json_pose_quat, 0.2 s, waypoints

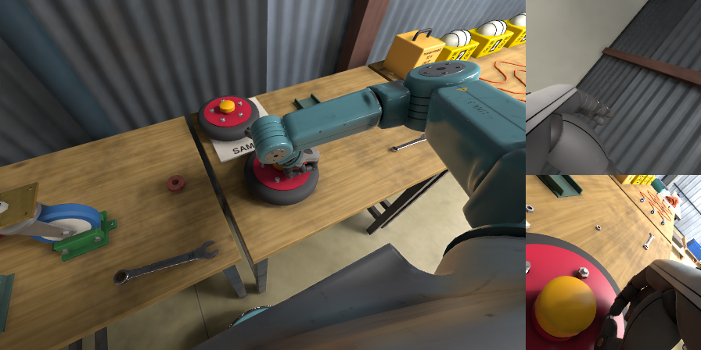R 410 -270 55, 0 0 -100, 7 -100 0, 1, tips 19 35 106, 18 59 108, 7 44 72. L 435 438 631, 100 -9 2, -8 -96 -26, 96, tips 15 12 123, 21 -106 124, 4 -106 125. Base. Head -25 54. Camera 135 -31 534, 53 -25 -81, -42 -91 0
{"right": {"position": [0.410, -0.270, 0.055], "rotation": [0.002, 0.999, 0.037, -0.002], "gripper": 0.001, "thumb": [0.019, 0.035, 0.106], "index": [0.018, 0.059, 0.108], "middle": [0.007, 0.044, 0.072]}, "left": {"position": [0.435, 0.438, 0.631], "rotation": [0.062, -0.689, 0.120, -0.712], "gripper": 0.096, "thumb": [0.015, 0.012, 0.123], "index": [0.021, -0.106, 0.124], "middle": [0.004, -0.106, 0.125]}, "base": [0.000, 0.000, 0.000], "head": [-0.438, 0.941]}

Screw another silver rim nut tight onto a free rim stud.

{"right": {"position": [0.412, -0.271, 0.055], "rotation": [0.000, 0.931, 0.366, -0.002], "gripper": 0.005, "thumb": [0.018, 0.033, 0.106], "index": [0.018, 0.062, 0.108]}, "left": {"position": [0.434, 0.438, 0.631], "rotation": [0.062, -0.688, 0.121, -0.713]}, "base": [0.000, -0.001, 0.000]}
